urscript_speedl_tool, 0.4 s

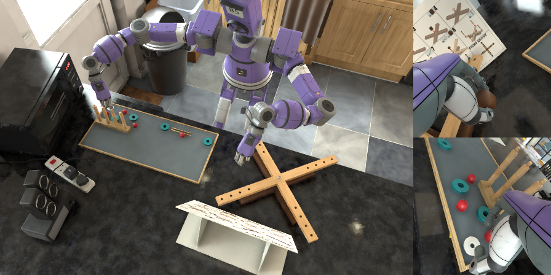R -475 1305 1092, 1 100 0, 44 -1 -90, 23, tips 16 21 106, 16 73 107, 6 43 74, -10 40 66. L 158 1212 732, 0 100 0, 51 0 86, 27, tips 16 -26 124, 24 -69 125, 6 -67 125, -10 -43 55. Base. Camera 1345, 1 82 57, 100 -1 0

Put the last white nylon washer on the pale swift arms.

speedl(in_tool([-0.004, -0.003, 0.002, 0.00, 0.00, -0.01]), a=5) # right
rq_move(194) # right
set_thumb([0.000, 0.000, 0.000]) # right
set_index([0.000, 0.000, 0.000]) # right
set_middle([0.000, 0.000, 0.000]) # right
set_ring([0.000, 0.000, 0.000]) # right
speedl(in_tool([0.000, 0.000, 0.000, 0.00, 0.00, 0.00]), a=5) # left
rq_move(223) # left
set_thumb([0.000, 0.000, 0.000]) # left
set_index([0.000, 0.000, 0.000]) # left
set_middle([0.000, 0.000, 0.000]) # left
set_ring([0.000, 0.000, 0.000]) # left
set_base([0.000, 0.000, 0.000])
